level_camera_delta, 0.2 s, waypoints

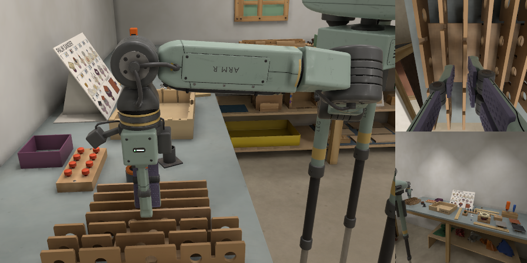R -93 350 534, 0 100 0, -5 0 100, 18. Base. Camera 455, -1 38 93, 100 1 0

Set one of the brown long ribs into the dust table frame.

R501502500500500500500 B499500500
